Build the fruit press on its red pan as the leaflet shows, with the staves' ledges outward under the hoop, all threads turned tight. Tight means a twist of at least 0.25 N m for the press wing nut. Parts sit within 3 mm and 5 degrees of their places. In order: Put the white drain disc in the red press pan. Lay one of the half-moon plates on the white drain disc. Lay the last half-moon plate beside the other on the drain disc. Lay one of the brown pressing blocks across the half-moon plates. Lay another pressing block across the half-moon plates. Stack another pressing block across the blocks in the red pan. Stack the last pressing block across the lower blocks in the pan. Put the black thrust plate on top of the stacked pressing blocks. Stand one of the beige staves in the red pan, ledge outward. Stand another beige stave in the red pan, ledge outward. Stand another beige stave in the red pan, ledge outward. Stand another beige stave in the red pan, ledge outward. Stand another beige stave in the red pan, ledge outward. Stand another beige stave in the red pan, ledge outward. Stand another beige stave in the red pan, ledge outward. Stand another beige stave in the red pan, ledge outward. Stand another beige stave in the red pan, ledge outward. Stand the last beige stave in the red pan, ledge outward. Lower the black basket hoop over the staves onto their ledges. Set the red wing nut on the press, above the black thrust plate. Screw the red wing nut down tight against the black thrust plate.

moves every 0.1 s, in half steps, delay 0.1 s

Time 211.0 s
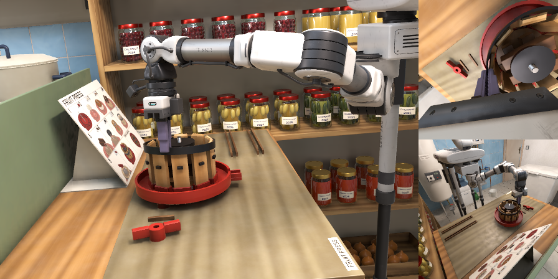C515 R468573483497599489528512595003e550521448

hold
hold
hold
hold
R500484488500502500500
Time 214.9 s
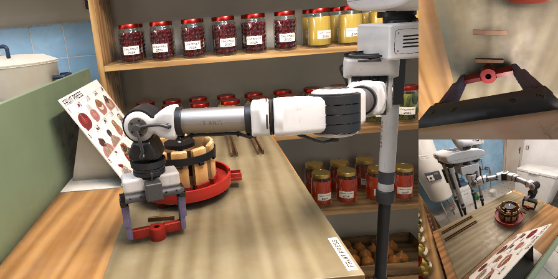C515 R464604444500600500596500527100e554546438

R500500500500500500490
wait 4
R500474500
R501448503500498500500
R502422508500488500500
R505412518500476500500
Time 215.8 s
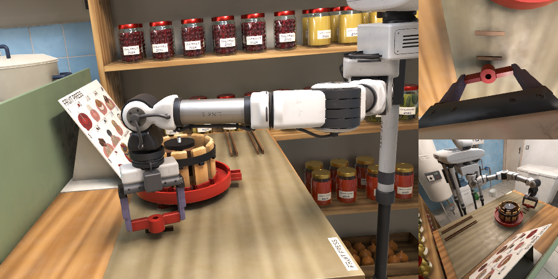C515 R464595445500600500595500530100e554541439

R511408535500464500500
R516412550500458500500
R520420567500456500500
R523430576500456500500
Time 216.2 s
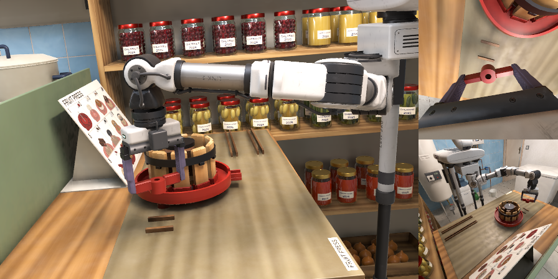C515 R467577455500600500583500556100e556531441

R525440584500456500500
R527450588501454498500
R527458592501454498500
R528466595500456500500
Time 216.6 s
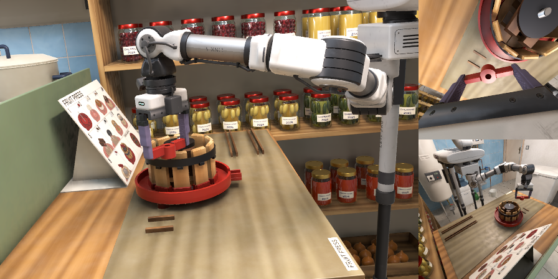C515 R472566473500600500560500580100e557522443

R528472598500456500500
R529480596500456500500e490474520
R527490588501462498500e480498513
R523498576501470498500e478510509
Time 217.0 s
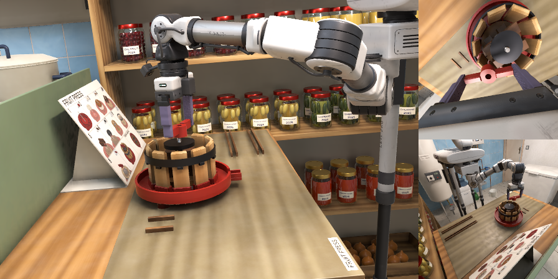C515 R478562493500600499534501594100e555518447

R517508560500480500500
R511514542
R507510523
hold
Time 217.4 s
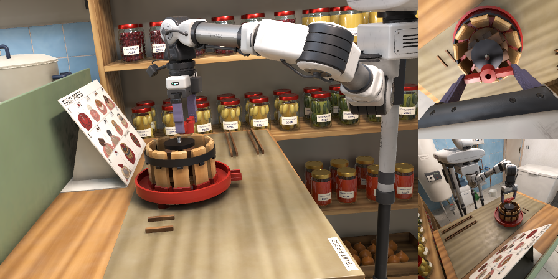C515 R481564503500600499525501597100e552518448

hold
hold
hold
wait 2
R486500503
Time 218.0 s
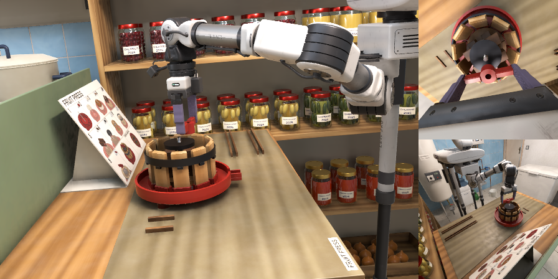C515 R481564503500600499525501597100e552518448

R472502506
R469506509502500501500
R474506507
R483506504
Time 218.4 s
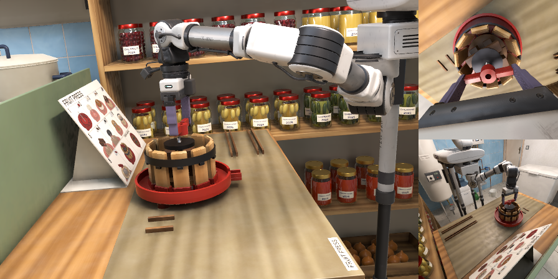C515 R475566504500600500525500597100e548519451

R494506501
R500506500
R501506498
R501506498
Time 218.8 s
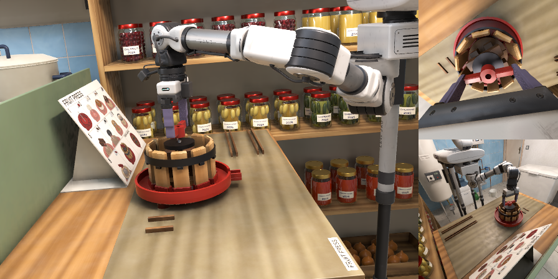C515 R474567504499600500525500597100e547520451

R500506500
hold
hold
R500504500499546497500
R500502500498592499500
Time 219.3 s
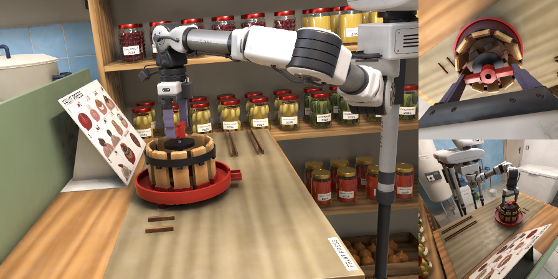C515 R474567504498600500528500596100e547521451

R502502501498614499500
R502502501498616499500
R500502500498616499500
R500502500498616499500
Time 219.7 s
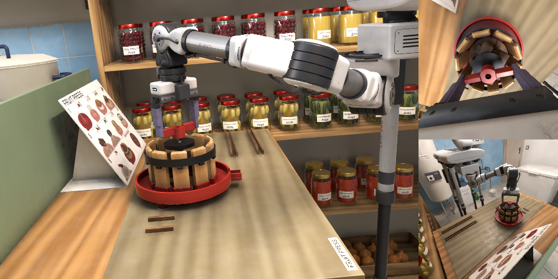C515 R475567505499600501589501546100e545527450

R500504500498616499500e494510501
R500504500498616499500e499498502
R500502500497616501500
R500502500497616501500e500498500
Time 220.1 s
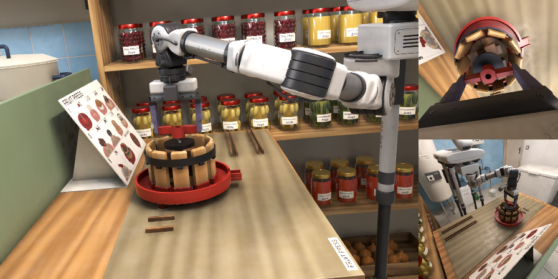C515 R475567505500600501594500465100e544529450

R500500500497616501500e503488502
R499498497499616502500
R498498499499616502500e499498502
R500498500500608500500e504490500
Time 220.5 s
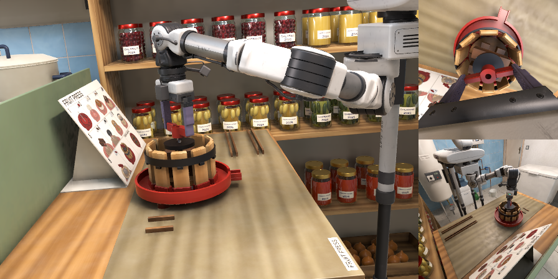C515 R475567504500600500536500407100e544529450

R500496500500568500500
R500496500500526500500
hold
hold
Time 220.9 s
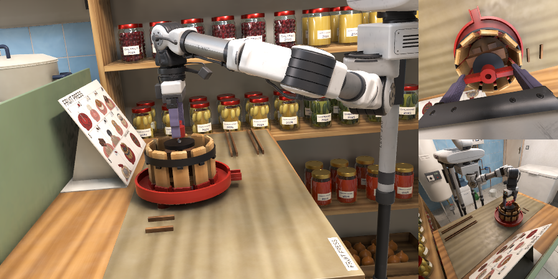C515 R475567504500600500495500400100e544528450

R500492500500492500500
R500484500500484500500
R503486499500470500500
R503494499500454500500
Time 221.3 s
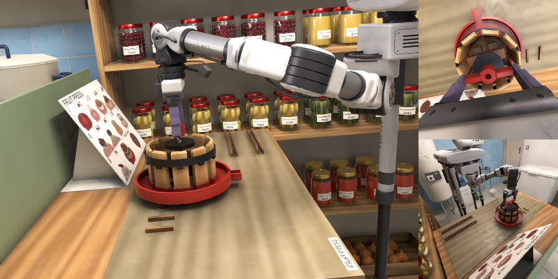C515 R475565504500600500503500400100e545526450

R504500498500438500500
R506498499500426500500
R506498499500422500500
R506498499500420500500
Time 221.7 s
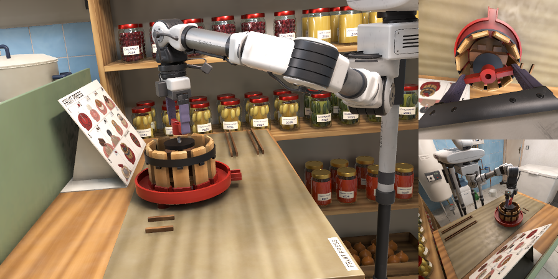C515 R476565504500600500548500413100e547523450

R506500499500418500500
R506498499500418500500
R507498500500418500500e508492498
R506498499500418500500e505500496
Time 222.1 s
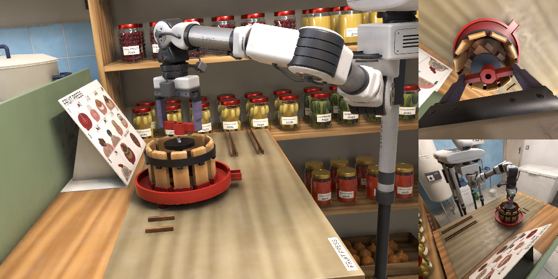C515 R477565504500600500589500455100e549519450

R506498499500418500500
R506498499500418500500e504498498
R506498499500418500500e503506495
R506498499500418500500
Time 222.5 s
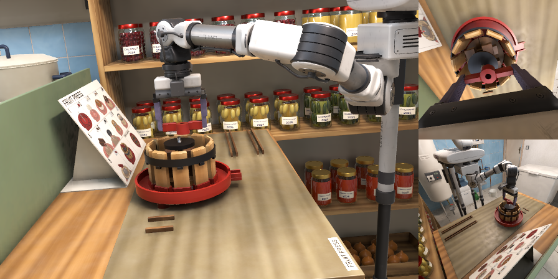C515 R478565504500600500599500513100e550519450

R506498499500418500500e506494499
R506498499500418500500e501508494
R506500499500420500500
R504500498500422500500e504500498
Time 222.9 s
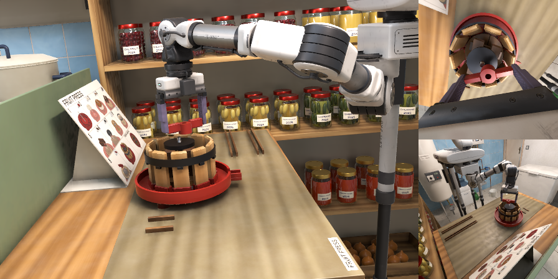C515 R479565503500600500575500566100e551519449

R506498499500428500500e500508496
R506498499500440500500
R503498499500456500500
R503498499500468500500
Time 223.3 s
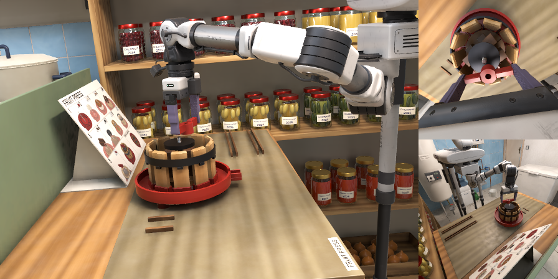C515 R480565503500600500535500593100e552519448

R503498499500482500500
hold
hold
hold
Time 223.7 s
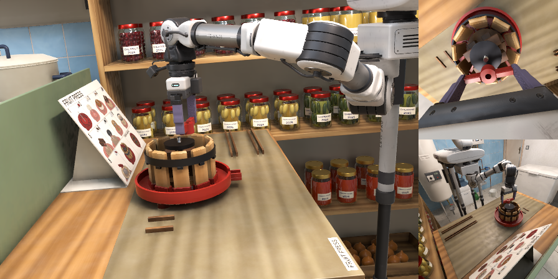C515 R480564503500600500525500597100e552518448

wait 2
R486500503
R472502506
R469504509501500503500
R476504508
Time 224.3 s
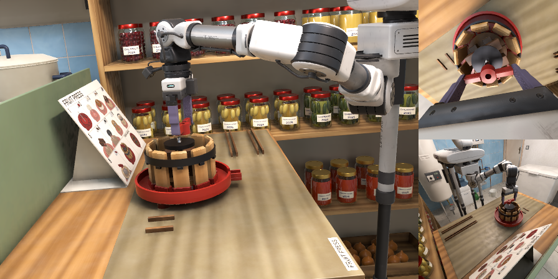C515 R476565504499600500525500597100e549518451

R486504503
R496506500
R500506500
R502506501
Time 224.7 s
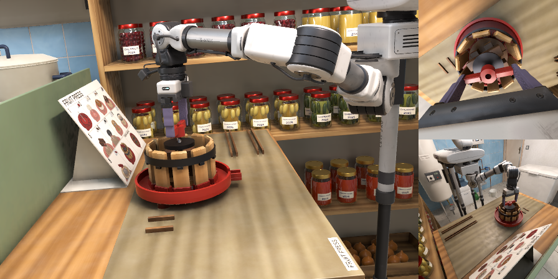C515 R474567504498600500525500597100e548519451

R502506501
R500506500
hold
hold
R499504502500546500500
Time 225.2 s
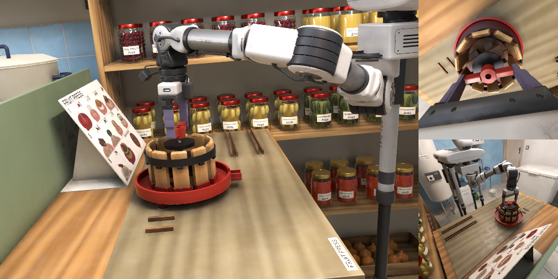C515 R475567504498600500525500597100e548519451

R499502502500594500500
R499502502500616500500
R499502502500616500500
R500502500500616500500
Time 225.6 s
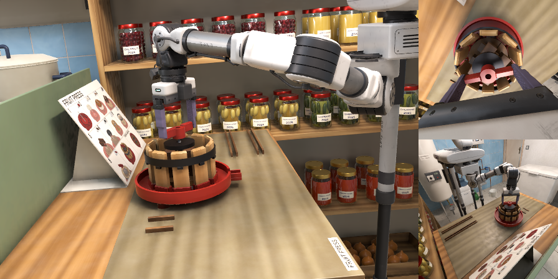C515 R475567504499600501577500563100e546526450

R500502500500616500500
R500502500500616500500
R499502502500616500500e495500504
R499500502500616500500
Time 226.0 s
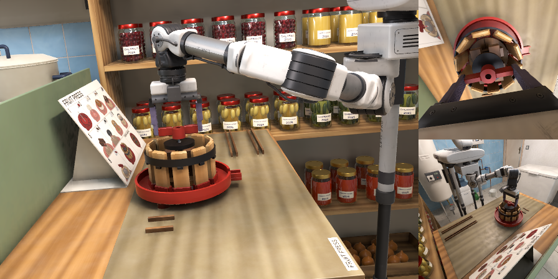C515 R475567505500600502599500485100e544530449

R500500500500616500500e501492503
R498498499500616500500e501490503
R498496499500614500500
R498494499500614500500e498496503
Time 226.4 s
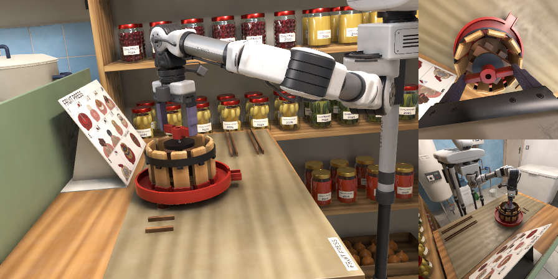C515 R475568504501600501554500416100e544529450

R497494501500608500500e501486506
R497492501500568500500
R497492501500526500500
hold
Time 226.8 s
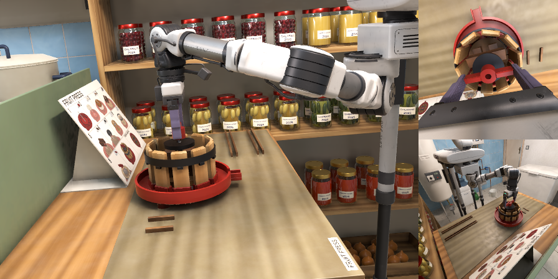C515 R475568504502600500496500400100e544528450

hold
R497494501500500500510
hold
hold
R500496500500498500500
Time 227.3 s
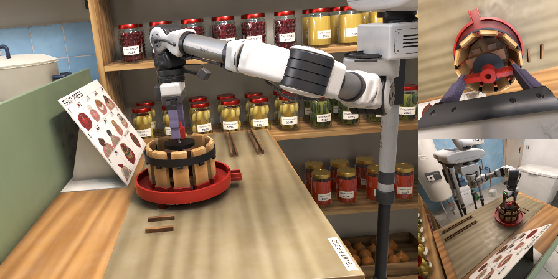C515 R475567504502600500495500400110e544528451

R504500500
R522502499
R538504503501500503500
R540504523
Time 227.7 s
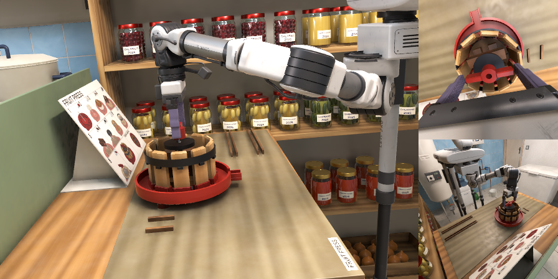C515 R477567505501600500496500400110e546528448

R524502541501496503500
R476502530500484500500
R431502509501472498500
R410502507501466498500
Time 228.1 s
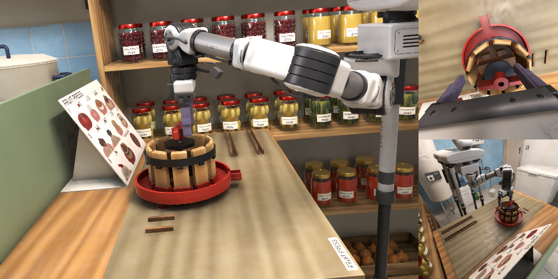C515 R477567510500600500503500400110e542527452

R415502522500464500500
R433500543499464502500
R453500556499464502500
R479500560501466503500
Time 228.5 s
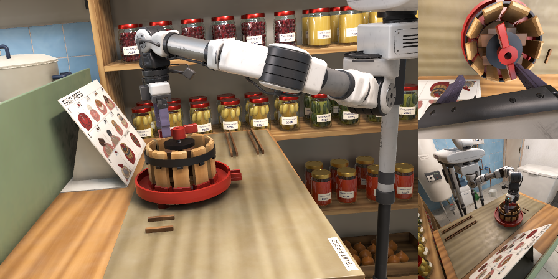C515 R462568516501600500529500404110e532526464

R504500557502464501500
R529500540500464500500
R545500519500464500500
R553500491500464500500
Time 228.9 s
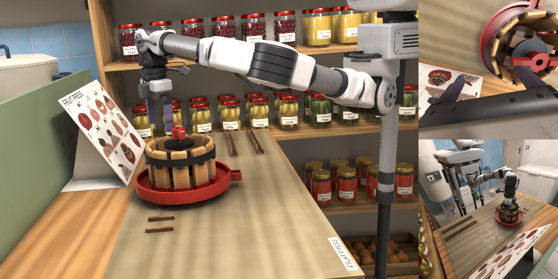C515 R464568526500600500553500415110e532524466

R549500467500464500500
R536502442500464500500
R518502426500464500500
R492502419499464497500
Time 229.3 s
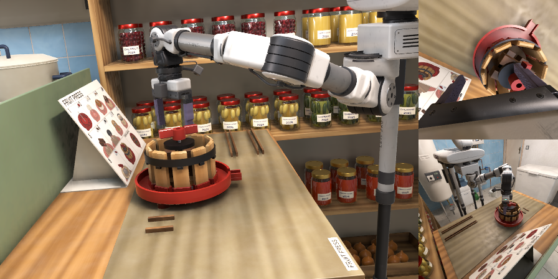C515 R472568518499600500573501432109e541522456

R467500420499464497500
R445502433500464500500
R431502452500464500500
R426502479500464500500
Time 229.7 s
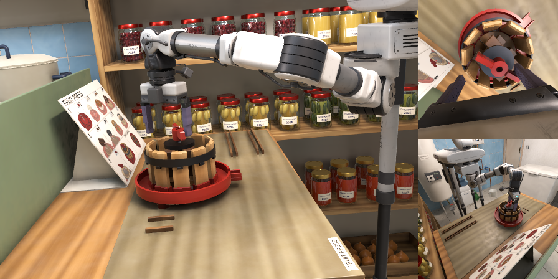C515 R465568503500600501589500454110e540523456

R428500502499464502500
R444500526499464502500
R462500542500464500500
R491500549500466500500
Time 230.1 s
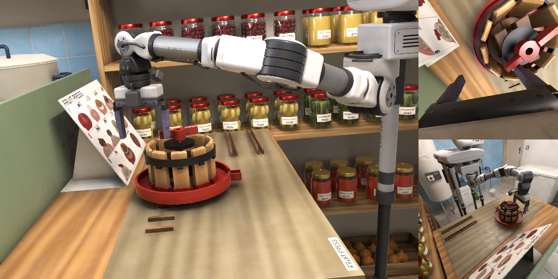C515 R452569504501600500598500479110e531524466

R516502546499464502500
R543502534499464502500
R560500514500464500500
R569500489501464498500e544494449
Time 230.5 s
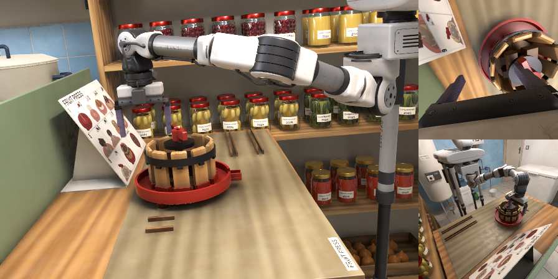C515 R456569512500600500600500505109e534521464

R570500464501464498500e552502440
R557500439500464500500e556502441
R541500424498464499500
R514502417499464497500
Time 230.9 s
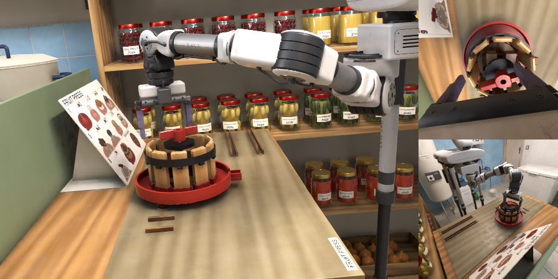C515 R469569503499600500595501531110e546521452

R491502416501464498500
R469502429500464500500
R452502449500464500500
R444500477500464500500
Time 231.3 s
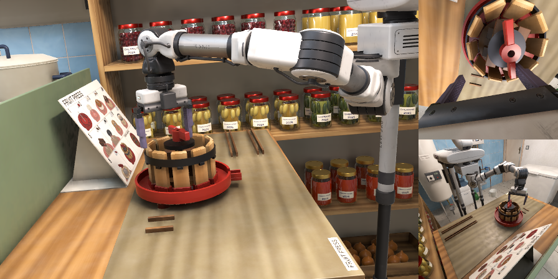C515 R466569488500600500583500555110e547521451

R445502501498466499500
R460500527498466499500
R477500544499464502500
R504500554499464502500
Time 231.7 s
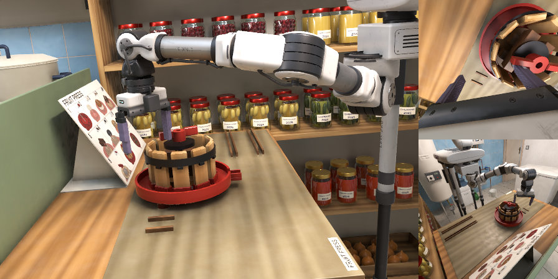C515 R456569489501600500566499575110e540521458

R530502557500464500500e505496496
R557502545500464500500e522502476
R573500530500464500500e540496463
R583500503500464500500e550502454
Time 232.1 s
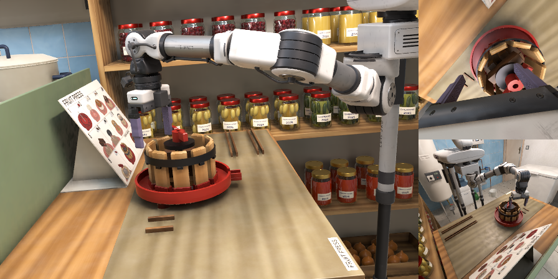C515 R464570499500600500545500589109e544520454

R583500481501462498500e560512446
R574502457501462498500e566510447
R556500441501464498500
R531500432501466498500
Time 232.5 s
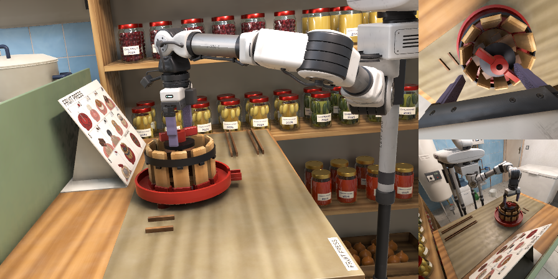C515 R480570494499600500519500598110e557521443

R508500432501464498500
R481502443500464500500
R463502460498464499500
R453502489498464499500
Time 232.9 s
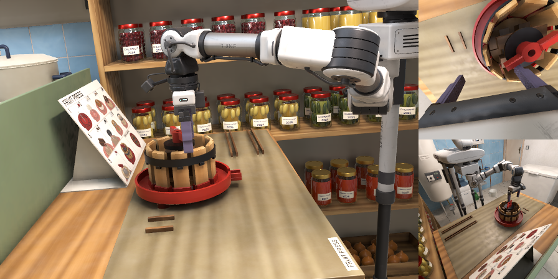C515 R480570481500600500493500600110e561521442

R451500514500464500500
R462500542500464500500
R479502560500464500500e461504525
R504502573500464500500e474514512
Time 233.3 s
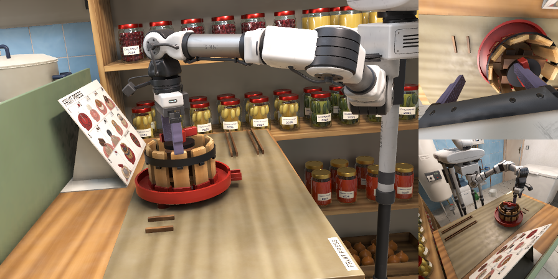C515 R472570486501600500466500594109e552520448

R521502572500468500500e486506508
R517500548500480500500e493496507
R501498524500492500500e493496507
R483500520e483502513
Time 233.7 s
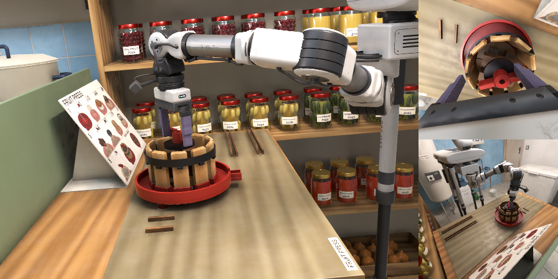C515 R474570498500600500449500586110e550520449

R477500526
R498502529
R523500527
R525500516
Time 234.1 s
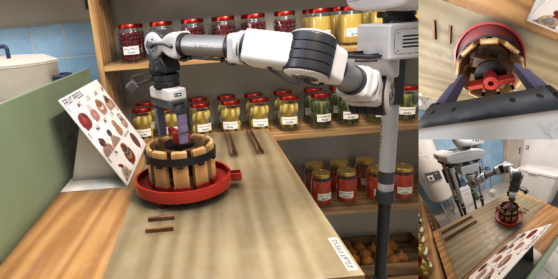C515 R472571503501600500449500586110e547520452

hold
hold
R500500500500500500460
R500498500500500500460
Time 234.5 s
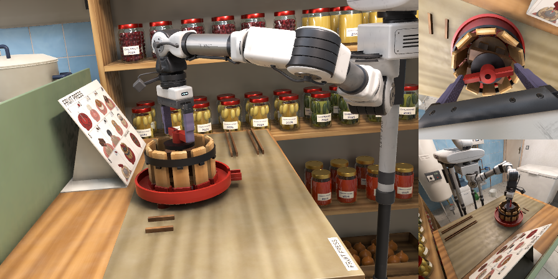C515 R475571505500600500449500586110e548520451

R500498500500500500460
hold
R500500500500500500460
R500500500500500500490
